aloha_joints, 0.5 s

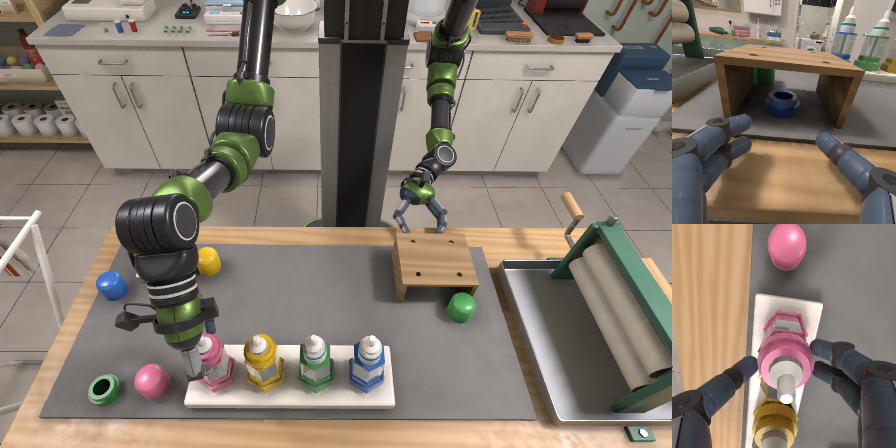R joints 8 38 73 14 -74 159, 740 -286 147, 0 0 -100, -97 -23 0, 47, tips 0 -32 145, 12 32 146, -12 33 147. L joints -6 -40 108 107 -35 -19, 387 141 29, 98 0 -21, 0 -100 0, 59, tips 0 39 145, 12 -38 147, -12 -38 147. Torso joints 671. Base. Camera 988 -83 734, -66 1 -75, 0 100 2
[-0.112, -0.702, 1.877, 1.872, -0.617, -0.332, 0.47, 0.000, 0.039, 0.145, 0.012, -0.038, 0.147, -0.012, -0.038, 0.147, 0.135, 0.670, 1.270, 0.242, -1.287, 2.781, 0.38, 0.000, -0.032, 0.145, 0.012, 0.032, 0.146, -0.012, 0.033, 0.147, 0.671, 0.000, 0.000, 0.000]

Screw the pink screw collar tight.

[-0.111, -0.703, 1.877, 1.871, -0.618, -0.331, 0.47, 0.000, 0.038, 0.145, 0.012, -0.038, 0.147, -0.012, -0.038, 0.147, 0.202, 0.885, 0.872, 0.705, -1.731, 1.661, 0.45, 0.000, -0.037, 0.145, 0.012, 0.036, 0.146, -0.012, 0.036, 0.147, 0.671, 0.000, 0.000, 0.000]
